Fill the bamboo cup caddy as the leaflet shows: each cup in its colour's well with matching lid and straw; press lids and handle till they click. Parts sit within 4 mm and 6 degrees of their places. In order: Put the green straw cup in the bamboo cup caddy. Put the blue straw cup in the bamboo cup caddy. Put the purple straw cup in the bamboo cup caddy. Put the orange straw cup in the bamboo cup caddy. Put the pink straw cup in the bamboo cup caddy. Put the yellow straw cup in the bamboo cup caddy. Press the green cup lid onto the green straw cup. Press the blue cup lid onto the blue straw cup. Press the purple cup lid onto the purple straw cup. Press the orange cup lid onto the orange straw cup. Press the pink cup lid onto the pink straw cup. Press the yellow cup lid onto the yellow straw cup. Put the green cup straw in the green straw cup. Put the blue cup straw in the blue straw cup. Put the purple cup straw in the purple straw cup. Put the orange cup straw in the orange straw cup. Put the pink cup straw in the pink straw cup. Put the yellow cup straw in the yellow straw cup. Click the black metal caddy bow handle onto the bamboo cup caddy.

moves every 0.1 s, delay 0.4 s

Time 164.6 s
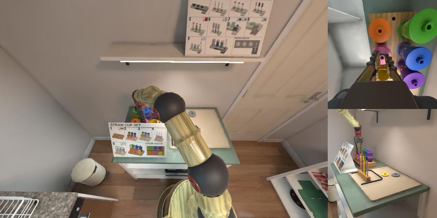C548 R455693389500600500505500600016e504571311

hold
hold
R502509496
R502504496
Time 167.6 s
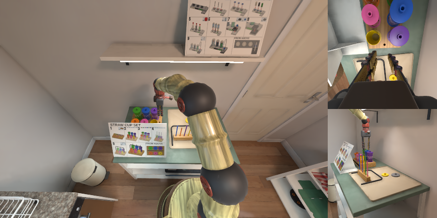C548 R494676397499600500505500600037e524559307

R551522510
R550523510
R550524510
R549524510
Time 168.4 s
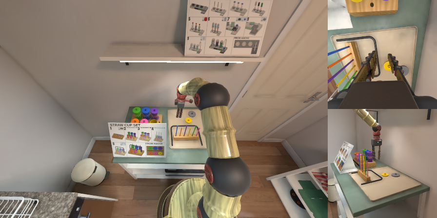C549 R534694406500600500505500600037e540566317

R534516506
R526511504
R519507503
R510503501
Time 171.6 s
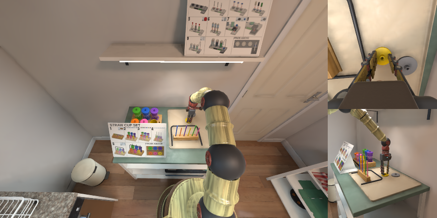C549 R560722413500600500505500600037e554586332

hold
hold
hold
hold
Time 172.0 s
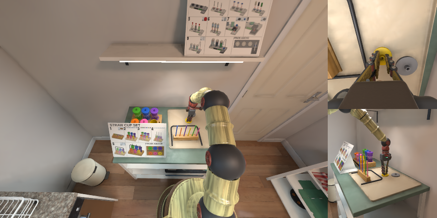C549 R560722413500600500505500600017e554586332

R500484499
R499469498
R493453497
R484450492
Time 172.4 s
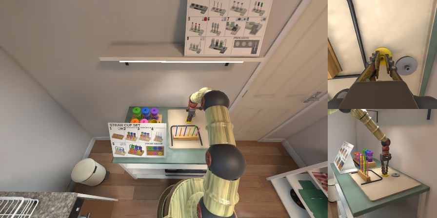C549 R560722413500600500505500600016e554586332

R472452490
R463458486
R457465484
R454470483
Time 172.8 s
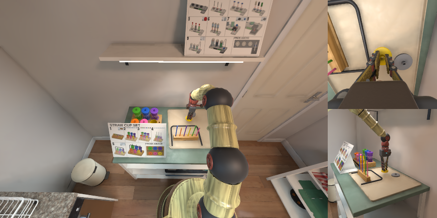C549 R558710412500600501505499600016e553579328

R451475481
R450477481
R450479481
R450481480
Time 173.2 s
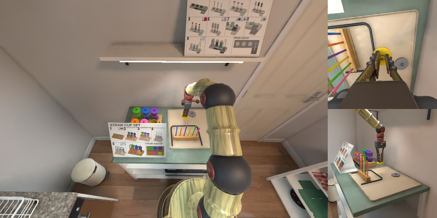C549 R544694407501600501505499600016e546568319

R449484479
R448487479
R448490479
R448492479
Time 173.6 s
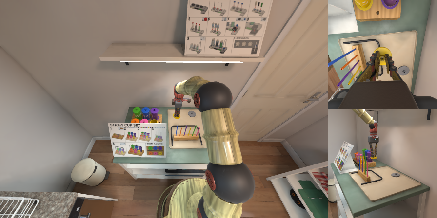C549 R524686400501600501505499600016e538561312

R448496479
R448501478
R450505479
R453509480
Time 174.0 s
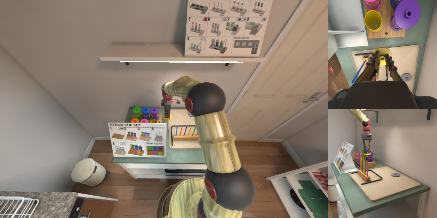C548 R500681391501600500505500600016e527557305

R459511483
R467512485
R476510489
R484509492
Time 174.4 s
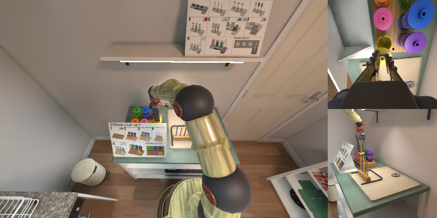C548 R482682384501600500505500600016e521558303

R492504496
hold
hold
hold
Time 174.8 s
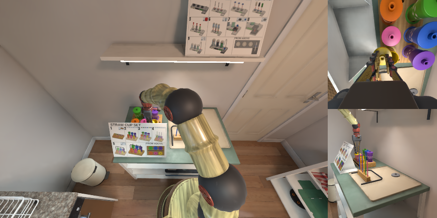C548 R469688379501600500505500600016e513561302

hold
hold
hold
hold
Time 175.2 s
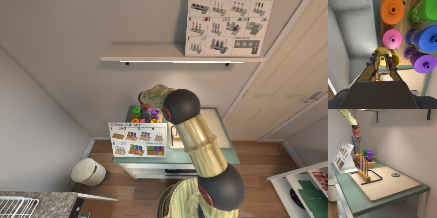C548 R468689379500600500505500600016e513561302

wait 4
R502498498
hold
hold
hold
R507501503505500500500
R513503507509500500500
R517504509513500499500
R517504509513500499500
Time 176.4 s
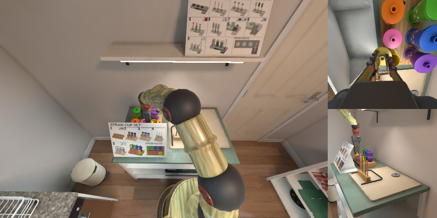C548 R468689378500600500505500600016e513561302

R513504509510500499500
R509502510506500500500
R505501511503500500500
R503500509
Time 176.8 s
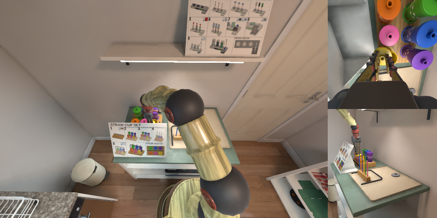C548 R473690381501599512505488599016e515559299

R502500506496500500500
R502500503492500500500
R501501502489500501500
R501502501489500501500
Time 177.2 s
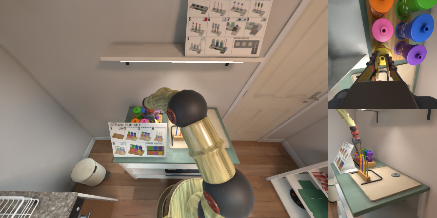C548 R476692386501598519505481598016e516559300

R501501501491500501500
R501501500493500501500
R501504498
R501508497499500500500
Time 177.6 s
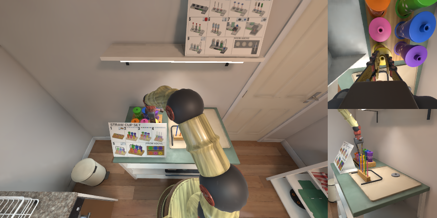C548 R476693388501599511505489599016e515562305

R501512496
R501516496
R502516497
R502515497
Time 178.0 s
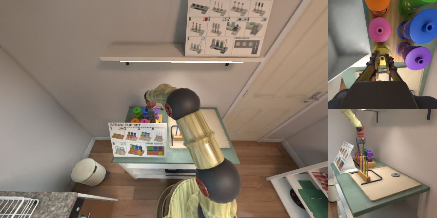C549 R476693388500600500505500600016e515565309

hold
hold
R502510496
R502505496
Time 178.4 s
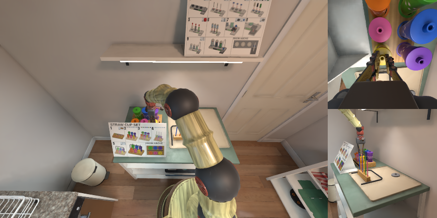C548 R475694390500600501505499600016e513566311

R502501496
R502497496499500500518
hold
R502497497500500500500
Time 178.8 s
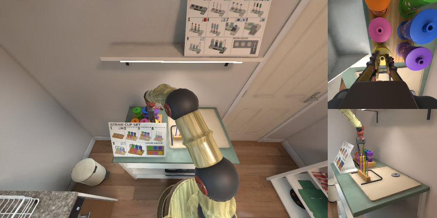C548 R475694390500600501505499600016e514567312

hold
hold
hold
hold
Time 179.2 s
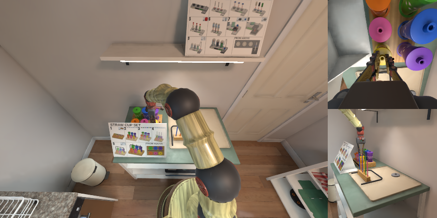C549 R476694388500600500505500600017e515565309

hold
hold
hold
R502484498501501501490
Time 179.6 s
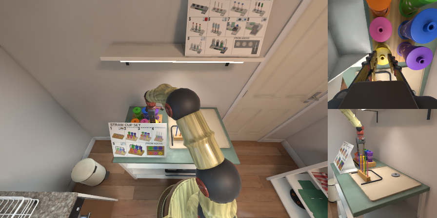C548 R476693388500600500505500600034e515565309

R504469498501503501488
R512454497502507503500
R522451494502510505500
R534453492503513506500
R542460489504514506500
R547469487504516506500
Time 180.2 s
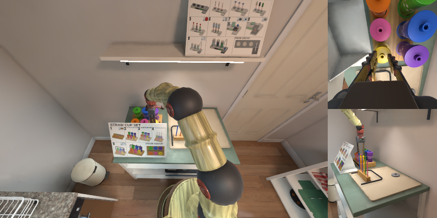C549 R476688387499600501506499600034e517562306

R549473486503516507500
R552479484503517507500
R554483484504517507500
R555488482504517506500
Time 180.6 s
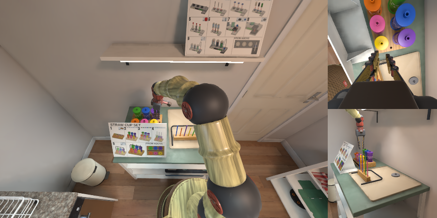C548 R490669384491599507525495597022e530548291

R555492482504517506500
R555497481504518507500
R555501482504518507500
R555506481504517506500
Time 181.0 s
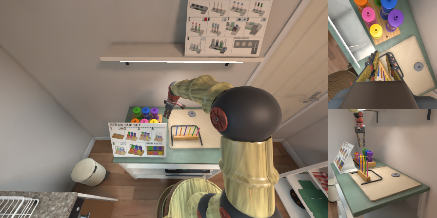C548 R508662379484598514545494589022e539543280

R554510482504516505500
R552515482503515505500
R549517483503514505500
R543518485503512504500
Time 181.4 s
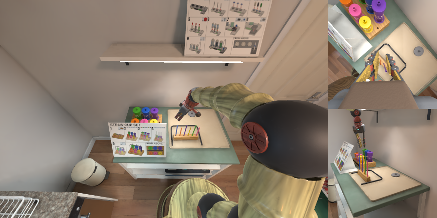C548 R529661373479595525566495575022e546540267

R535517488502509503500
R526514491501507502500
R518511493501505501500
R510505496
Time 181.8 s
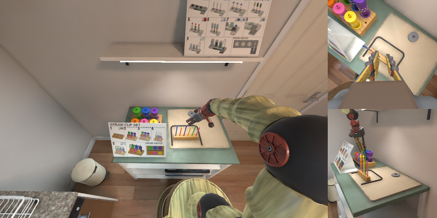C548 R550667367477591534581498559022e550540261

hold
hold
R500499499
hold
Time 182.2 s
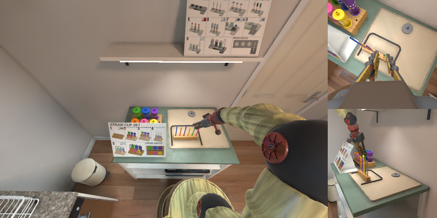C548 R561673363477589539586500550022e552542261

hold
hold
hold
hold
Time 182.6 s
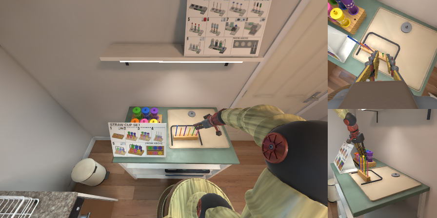C548 R562673363478589539587500550022e552543261

hold
hold
R499499499
hold
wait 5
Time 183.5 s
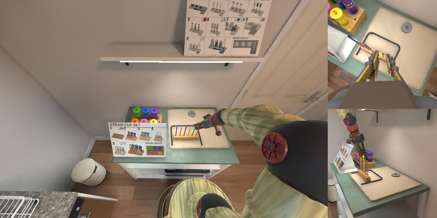C548 R562674363478589539587500550022e552543261

R501506502
R500513504
R499518506
R497517506
R497514506
R497510503
R499505501
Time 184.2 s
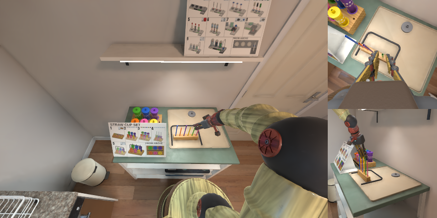C548 R562677364478589539587500550022e553544264

hold
hold
R500499499500500500478
R500499499
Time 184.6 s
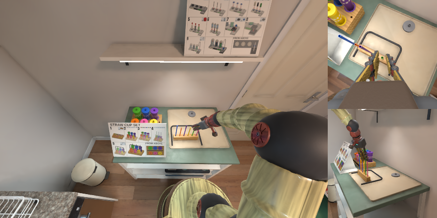C548 R560683366478589539587500550022e554547269

hold
hold
hold
hold
hold
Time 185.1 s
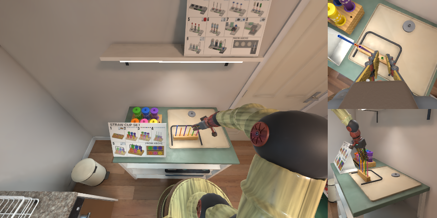C548 R560683367478589539587500550022e554547270

hold
hold
hold
hold
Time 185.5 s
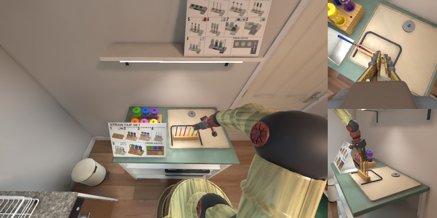C548 R560683367478589539587500550008e554547269

hold
R500484499
R500469500
R500453505
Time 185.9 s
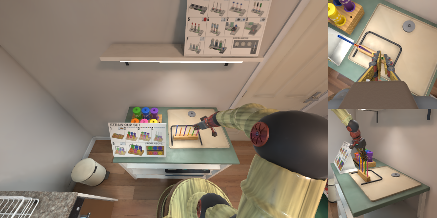C548 R560683367478589539587500550007e554547269

R499449510
R494449523
R486456532
R476463536
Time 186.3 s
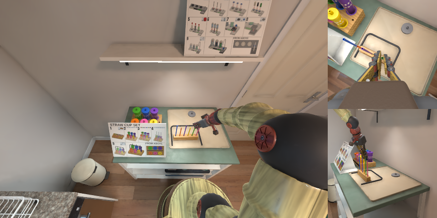C548 R560674367478589539587500550006e553543264

R468467535
R460470530501499501500
R455473525
R452476522
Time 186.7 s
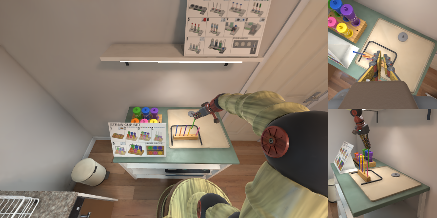C548 R557657377478590539587500550006e551540264

R450479521
R448483518501499501500
R447484516
R446486514
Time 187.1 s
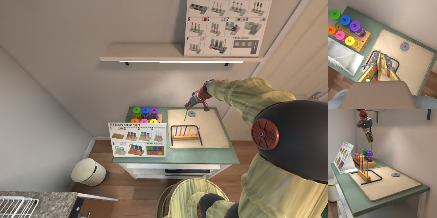C548 R538645390478590539586500550006e548539268

R446487512
R445489511
R445490510501499501500
R445492510
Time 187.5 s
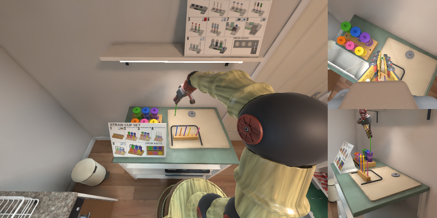C548 R519640396478589539586500551006e545539271

R445493509
R444494509500499501500
R444495509
R444498509
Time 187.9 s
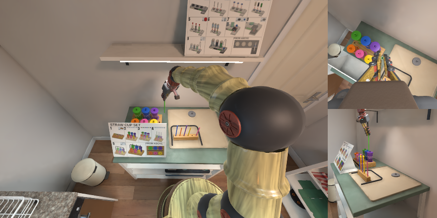C548 R494636401477589539586500551006e537540278

R445500509
R446501509501499501500
R448502510
R455504510
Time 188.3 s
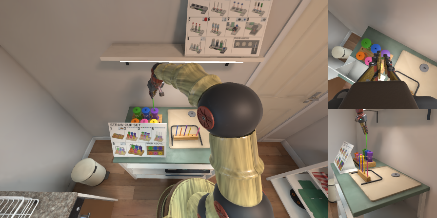C548 R474635405477590538585500552006e531543284

R463505510
R474504508
R482503505
R491500502
